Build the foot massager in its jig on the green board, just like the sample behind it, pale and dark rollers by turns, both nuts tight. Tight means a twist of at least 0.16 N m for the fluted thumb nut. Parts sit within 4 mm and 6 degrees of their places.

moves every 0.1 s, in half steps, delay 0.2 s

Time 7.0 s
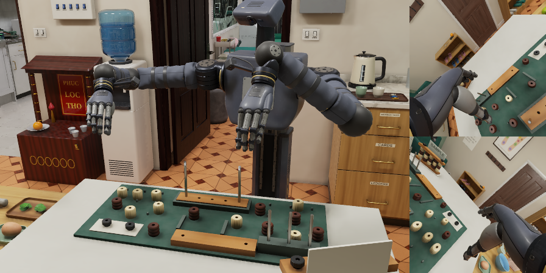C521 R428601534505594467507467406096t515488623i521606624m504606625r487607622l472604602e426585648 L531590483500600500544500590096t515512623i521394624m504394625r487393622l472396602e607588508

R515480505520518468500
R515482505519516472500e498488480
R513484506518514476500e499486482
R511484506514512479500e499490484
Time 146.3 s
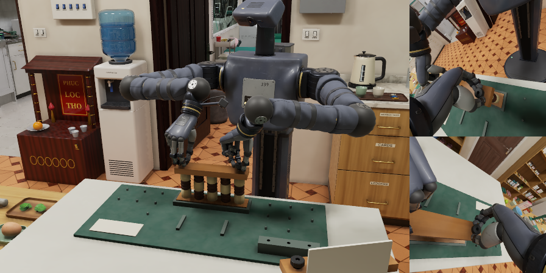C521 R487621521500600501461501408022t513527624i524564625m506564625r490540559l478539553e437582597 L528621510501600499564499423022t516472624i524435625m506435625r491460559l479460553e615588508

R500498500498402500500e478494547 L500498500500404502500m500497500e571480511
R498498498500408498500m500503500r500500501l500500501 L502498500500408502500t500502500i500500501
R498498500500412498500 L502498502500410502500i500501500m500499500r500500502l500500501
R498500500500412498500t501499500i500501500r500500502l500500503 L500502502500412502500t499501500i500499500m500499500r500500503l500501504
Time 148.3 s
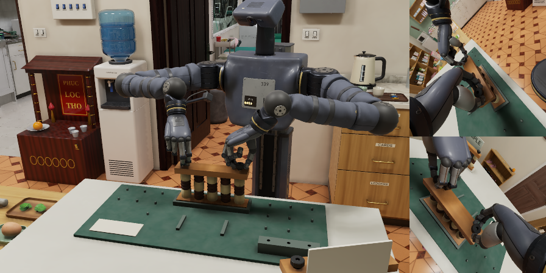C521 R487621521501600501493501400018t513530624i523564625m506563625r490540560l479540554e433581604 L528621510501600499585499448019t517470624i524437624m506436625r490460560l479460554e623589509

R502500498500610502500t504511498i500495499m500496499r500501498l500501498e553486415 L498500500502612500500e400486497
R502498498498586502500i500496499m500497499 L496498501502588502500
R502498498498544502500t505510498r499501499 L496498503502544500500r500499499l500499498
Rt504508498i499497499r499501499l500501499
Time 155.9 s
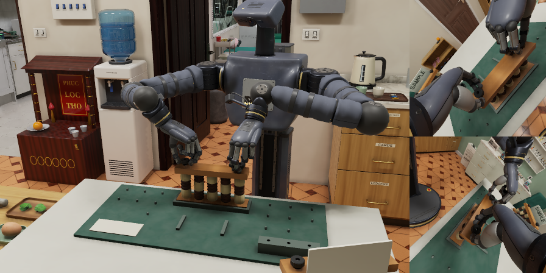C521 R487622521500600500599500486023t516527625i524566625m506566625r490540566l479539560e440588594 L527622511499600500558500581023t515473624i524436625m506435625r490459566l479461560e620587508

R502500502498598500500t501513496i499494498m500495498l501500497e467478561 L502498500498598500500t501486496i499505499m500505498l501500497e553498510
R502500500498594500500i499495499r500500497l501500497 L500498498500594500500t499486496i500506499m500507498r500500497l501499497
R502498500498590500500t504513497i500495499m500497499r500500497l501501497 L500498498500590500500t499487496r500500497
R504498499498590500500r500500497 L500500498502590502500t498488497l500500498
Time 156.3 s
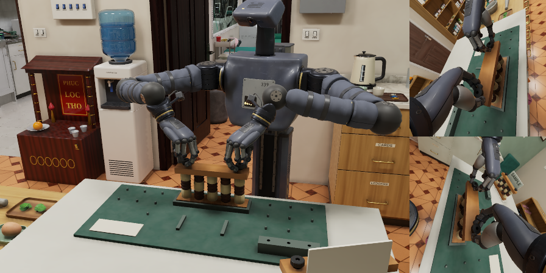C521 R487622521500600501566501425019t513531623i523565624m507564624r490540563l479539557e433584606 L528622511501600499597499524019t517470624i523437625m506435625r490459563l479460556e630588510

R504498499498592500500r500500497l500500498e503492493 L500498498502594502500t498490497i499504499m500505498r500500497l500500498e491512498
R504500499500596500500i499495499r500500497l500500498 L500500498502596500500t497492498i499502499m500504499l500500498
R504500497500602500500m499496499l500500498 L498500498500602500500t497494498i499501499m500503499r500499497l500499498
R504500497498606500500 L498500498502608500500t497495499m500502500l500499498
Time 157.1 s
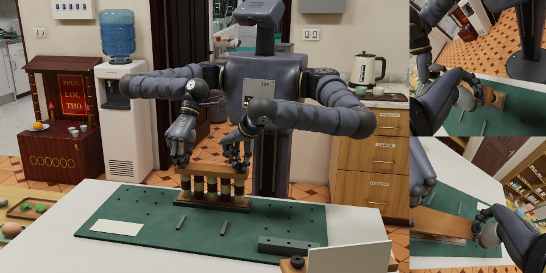C521 R487622521501600500432501427018t513531624i524565625m506564624r491541557l479540552e441580591 L528622510500600499534499406020t516471625i523438625m506436625r490459558l478459552e606589508

R502500500500506502500 Lt496494498m500502499
Lt497495499i501500500m500501500r500500501
Ll501501501
R502500498500494500500t504510498i499494499r500501500 L496500503502496500500t498496499i500499500
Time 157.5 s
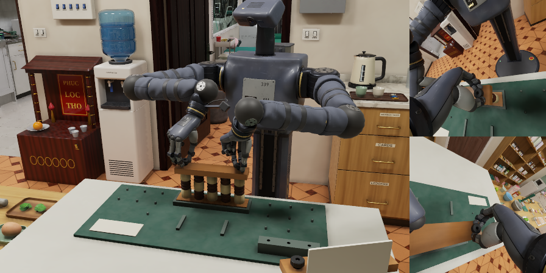C521 R487622521500600500423500436018t514531624i524565625m506564624r490542556l478541551e444580588 L528622510500600499522499403020t515472625i524438625m506436625r490458557l478459552e602589508

R502500498500458500500t502504499i500498499m500498499 L498500502500460500500t499498500i499500500m500501500l500500501e536502497
R502500500500416500500t500499500i500501500m500501500r500499500e457498563 L498500502500418500500t500501500i499500500m500499500r500500499l500499499
R502500500500394500500t500498500i500502500m500503500r500499500 L500500502500396502500t500501500i500498500m500498500
R502500500498390500500t500497500i500503500m500504500 L500498500500392502500t501503500i500497500m500496500l500500499e595492506
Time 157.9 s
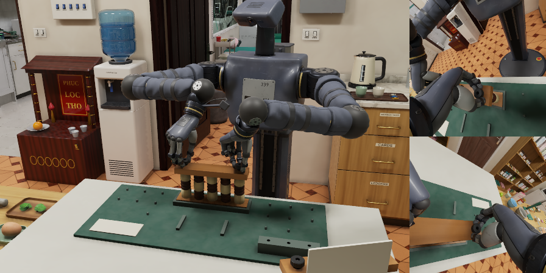C521 R487622521500600501446501416020t514530624i524566625m506563624r490543556l478541551e439580594 L528622510501600499551499414022t514473625i524437625m506436626r490458558l478459553e610590508

R500500498498396500500i500503500m500503500e469506561 L502498500502398502500t501504500i500496500m500495500
R498498498498404498500t499498499 L500500500502406502500
R496498501498410498500e488502525 L500500500500410502500
R496500501500412498500 L500500500500410502500i500498500r500500503l500500502
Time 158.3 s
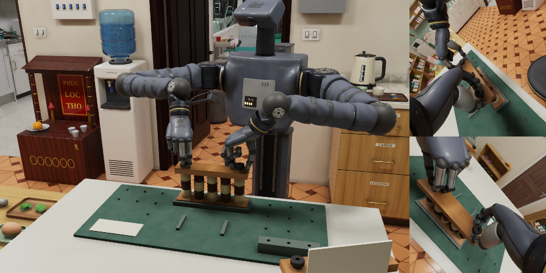C521 R488622521499600501521501402027t514526624i524569625m506568624r490542556l478541551e432581607 L528622510501600500596499473030t515477625i524433625m506431626r490458557l478459552e627587509

R498500498500412500500t500499500r500499502l500499502 L500500500500410500500t500499500r500501504l501503503e502510502
R500500498500408500500t501498501m500501501r500499504l500498505e516532464 L500500500500408500500r500501503l501502505e479532498
R500500498500402500500t501500501i500498500m501500501r500499510l501498509 L498500500500402500500t500495499i500502500m500503499r500501507l501501506
R500502500500396498500t501503501i500496500m501497501r500499508 L498500500500396500500t500493499i500504500m500506499
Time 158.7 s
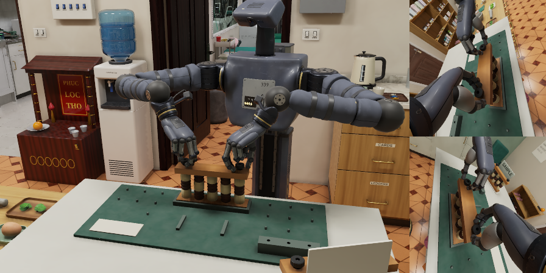C521 R487622521499600500577501436029t514525624i524569625m506568624r490541558l478540553e434585604 L528622511500600500592500539032t515477625i524431625m506430626r490459561l478461555e629588510

R500500500500398498500t501504500m501496500 L498498498500398500500i500504500m500505500
R500500500500464500500t501502500i500498500m500499500l500500501 L500500500500464500500t500499500i500499500m500499500r500500501
R500500500500550502500t501504499m500499499l500500499e477490537 L500500500500548498500t500496499i500500499m500499500r500500499l500500499
R500500502500594502500t500509498i500498499m499497499r500500497l500500498 L504500499499594496500t501490497i499503499m500502498r500500497l500500497
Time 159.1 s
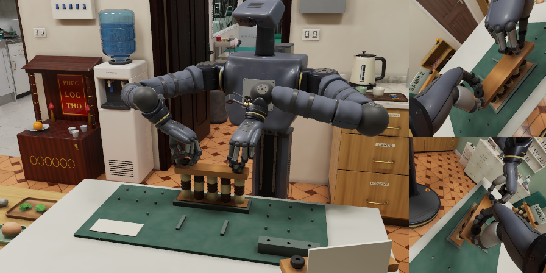C521 R487622521501600500599499488024t515526625i524566625m507565625r490540566l479539560e440589593 L527622511499600500557501582023t515472624i524434625m506434625r490460566l479461560e619588508

R503498504498602500500t501515496i499494498m499494498l501500497 L504500499500602498500t501487496i499506499m500505498l501500497e559502511
R502498500498598500500m500493498r500500497 L502500498500598502500t500489497m500505498r500500497
R502498498498592500500m500494498r500500497l501501497 L499500496500592502500i500505499m500506498r500500497l501499498
R502498500500590500500i499494499r500500497 L500500498500590502500t499489497l500500498
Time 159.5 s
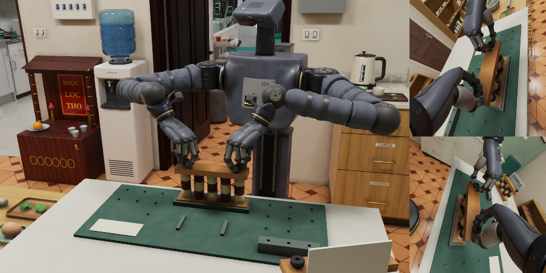C521 R487622521499600501568501426019t514530624i524565625m506565625r490540563l479539557e433584606 L528622511501600500597499526019t517469623i523436625m506434624r490460563l479461557e630589510

R502498500498592500500t503512497r500500497l500500498e502494498 L500500498502592500500r500500497l500500498e489510496
R500498500498594500500r500500497l500500498 L498500498502596500500m500505499r500500497l500500498
R500500498498600500500 L498498498502602500500l500499498
R500500498500608500500r500501497l500501498 L496500499502608500500t498488497r500499497l500499498
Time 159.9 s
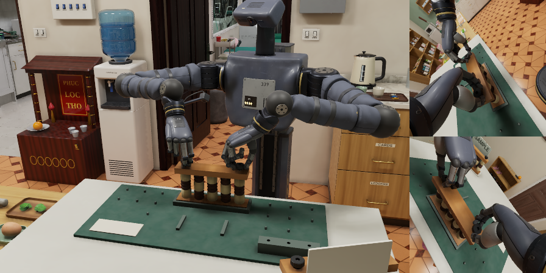C521 R487622521500600501506501400019t514531624i524565625m506565625r490540560l479540554e433582606 L528622511500600499592499460019t517469624i524437625m506435624r490460560l479460554e625591509

R500498498500610502500e546484420 L496500501502612500500e403492494
R500498498498604502500t502510497i499495498m500495498 L496498501502606500500t498490497i499503499l500500499
R500498498498538502500t501504499i500498499m500498499r500500501 L496500501500538500500t499496499i500501500m500502500r500500501
R500500500500452502500t500499500i500501500m500501500r500499501l500499501 L494500503500452500500t500501500i500499500m500499500r500501501l500500501e545498500
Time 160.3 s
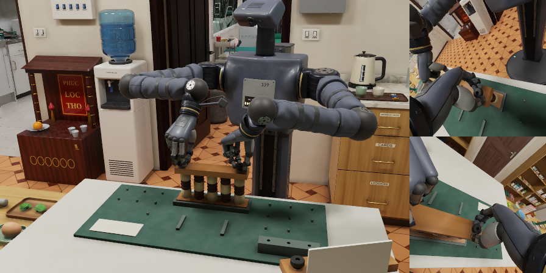C521 R487622521501600500434501425019t515530624i524564625m506564625r490541557l479541552e441580591 L528622510500600499536499407019t517470624i524437625m506435625r490459557l479459552e606590508

R500498502500404502500t500498500i500502500m500502500 L497498505500404500500t500501500i500498500m500497500
R501498504500392500500t500498500i500504500m500504500e457506575 L499498504502394502500t500502500i500496500m500496500
R498500500498396500500t500498500m500504500 L500500500502398502500
R498500498498402498500m500502500e478498545 L500500500500404502500t501501499
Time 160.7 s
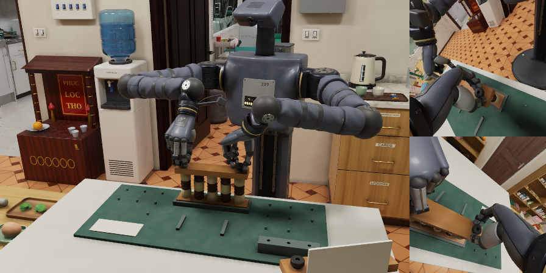C521 R488622521500600501482501402024t515528624i524566625m506566625r491540558l478540553e435581602 L528622510501600499579499439024t517473624i524434625m507433625r491460558l478459553e620590508

R498500498500408498500 L500500500500408502500
R498498498498410498500t500499499r500500501l500500501 L500498502500412502500
R500498500498412498500t500498500m500501500r500500502l500500502 L500500502500412500500t500501500r500500502l500500501e511502502
R500500500500408500500e514528467 L500500500500408500500t499502501i500499500m500499500r500500503l500500502e485526499
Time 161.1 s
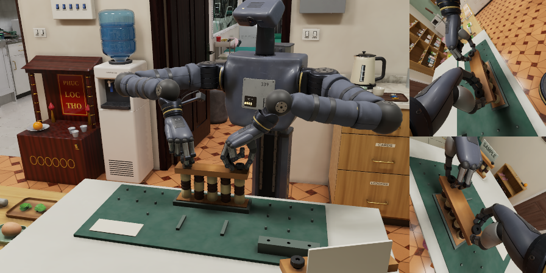C521 R487622521500600500550501413028t515526624i524569625m506569625r491540558l478540553e432582608 L528622511500600499600500504027t517474623i524432625m507431625r491460558l478459553e630586510

R500500498500402500500t500500501i500500501m500500501r500500506l501499506 L500500498500402500500t498501501i500499501m500501500r499500508l501502506
R500502498500398500500t500504501i500497501m500496501r500501506 L500500498500396500500t498497501i500503501m500504501
R500500500500396500500 L498500498500394500500m500504500
R500500502500456500500t500502500m500498500 L498500500500456500500t499498500i500502500m500501500
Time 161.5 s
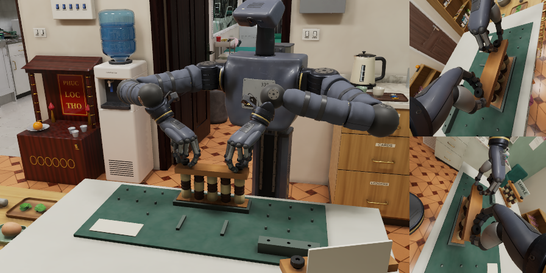C521 R487622521500600500595500467028t515525625i524568626m506568626r491540564l479539559e437588598 L528622510500600500573500569028t516475624i524432626m507432625r490460565l479461558e624589509

R500500500500542500500t500505498i500498499m500499499l500501499e480494532 L500500500500542498500t500495499i500503499m500502499r500500499
R500500502500592502500t501510497i499496499m500497498r499500497l500500498 L504500501500590498500t501489497i499505498m500504498r500500497l500499498
R503498504500602502500t501514496i499494498m500495498l501500497 L504500501500602500500t501484496i499507498m499507498l501500497e557500512
R502498500498598500500m500495498l501500497 L502500498500600500500r500500497l501500497
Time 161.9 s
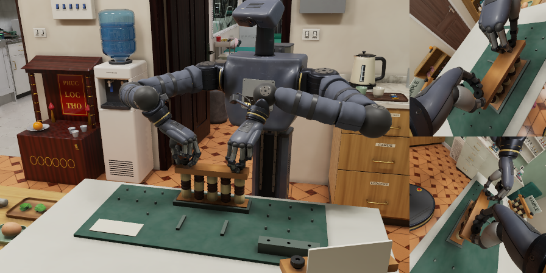C521 R487622521500600501590501457021t515529624i524565625m506565625r490541565l479539559e436587600 L528622511500600500580500560020t516471624i524437625m507435625r490460565l479461559e625590509

R502498498498592498500t502512497i499494498m500494498r500500497 L499500496500594500500t499489497m500507498r500500497l501500498
R502498500498588500500t503512497l501500497 L500500498500590502500t499489497r500500497l500500498
R502498500500590500500r500500497l500500498 L500500498502592502500r500500497l500500498
R502498500500594500500r500500497l500500498e508494478 L500500498502594500500t498489497m500505498r500499497l500500498
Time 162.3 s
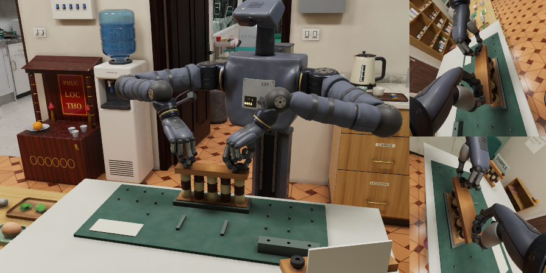C521 R487622521500600500541501409019t513530624i523564625m506564624r490540561l479539556e432583608 L528622511501600499600499495018t517470624i523438625m506436625r490460562l479461555e629591510

R502500498498600500500t504512497l500500498 L498500498502600500500t497490497i500503499r500499497l500499498e435506490
R500498498498606502500r500501497l500501498 L498500500502608500500t497491497l500499498
R500498498500610502500 L498500500502612500500m500504499r500499498e405488494
R502500498500608502500t503511497 L498500500502608500500t497492498i499502500
